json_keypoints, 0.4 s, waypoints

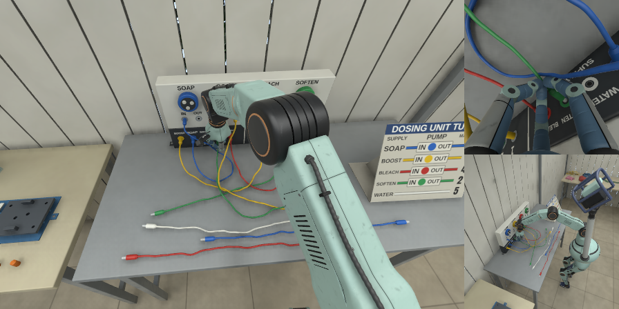R 635 195 63, 17 0 -99, 97 20 17, 0, tips 0 -6 147, 11 5 148, -5 3 147. Base. Head -6 49. Camera 50 202 676, 66 -7 -75, -10 -99 0
{"arm": {"points": [614.5, 195.0, 181.2, 625.2, 193.0, 61.3, 644.5, 197.1, 64.6], "thumb": [0.0, -6.1, 147.3], "index": [10.8, 4.9, 148.3], "middle": [-5.1, 2.8, 147.4]}, "base": [0.0, 0.0, 0.000], "head": [-0.102, 0.851]}

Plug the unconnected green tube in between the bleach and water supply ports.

{"arm": {"points": [616.8, 196.2, 181.7, 629.3, 193.7, 61.6, 655.4, 198.2, 67.3], "thumb": [0.0, 8.8, 139.1], "index": [-9.1, -5.2, 135.7], "middle": [12.2, -6.8, 135.1]}}
